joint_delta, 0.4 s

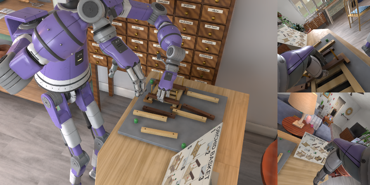R joints 111 51 -60 103 -106 100 -134, 491 -219 434, 0 0 -100, 100 0 0, 96, tips 15 -12 123, 21 106 124, 4 106 125, -13 107 122. L joints 62 65 -72 106 97 -47 -48, 389 194 49, -1 -1 -100, -26 97 -1, 16, tips 15 -29 125, 25 -60 126, 7 -60 126, -10 -43 56. Torso joints 515. Base. Camera 903 -742 927, -45 64 -63, 81 59 3

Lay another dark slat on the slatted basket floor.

L511509507515503486514515t500506500i500491500m500491500r500503505 B500500500
